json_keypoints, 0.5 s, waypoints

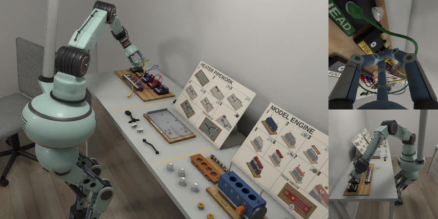R 505 364 85, 45 -46 -77, 45 -63 64, 3, tips 0 -5 142, 11 4 145, -11 2 145. Base. Camera -364 -1293 807, 48 73 -48, 86 -50 9
{"arm": {"points": [450.9, 419.3, 176.4, 499.9, 371.4, 77.2, 510.2, 356.9, 91.9], "thumb": [0.0, -5.5, 142.5], "index": [11.1, 3.5, 144.8], "middle": [-11.4, 1.8, 145.2]}, "base": [0.0, 0.0, 0.000]}

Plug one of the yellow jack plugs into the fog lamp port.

{"arm": {"points": [454.1, 423.8, 164.8, 501.1, 373.2, 66.2, 510.4, 360.9, 78.9], "thumb": [0.0, 1.2, 138.5], "index": [-6.9, -4.3, 134.5], "middle": [8.0, -4.9, 133.8]}}
